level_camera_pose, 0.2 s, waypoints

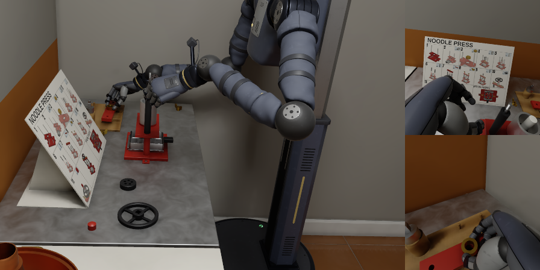R -309 691 1677, -40 78 -48, -76 0 65, 13, tips 15 27 123, 16 68 124, 6 44 71, -10 40 63, -21 39 57. L -101 486 1276, -28 75 60, 91 0 42, 18, tips 15 -24 124, 15 -70 125, 6 -43 74, -10 -40 66, -22 -39 59. Base. Camera 738, 4 42 90, 100 -9 0
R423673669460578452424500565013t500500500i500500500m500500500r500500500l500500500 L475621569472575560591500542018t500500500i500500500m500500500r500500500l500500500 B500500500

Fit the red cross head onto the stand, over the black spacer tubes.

R424665668459578452424500565000t502519494i502481494m500500497r500500497l501501498 Lr500501500l500500499
